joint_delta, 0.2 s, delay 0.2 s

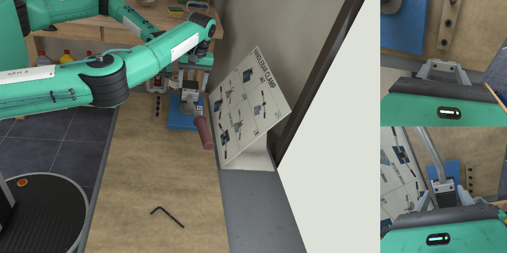R joints 98 -10 -89 44 -85 95 -33, 695 129 179, 0 -1 -100, -100 4 0, 70. L joints 86 54 -91 106 86 -86 -35, 570 284 49, 1 0 -100, -100 -4 -1, 59. Torso joints 563. Base. Camera 588 -690 699, 11 75 -65, 99 -4 13

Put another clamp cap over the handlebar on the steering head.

R512643515681513520444485 L559464537459555425481490 T504 B500500500
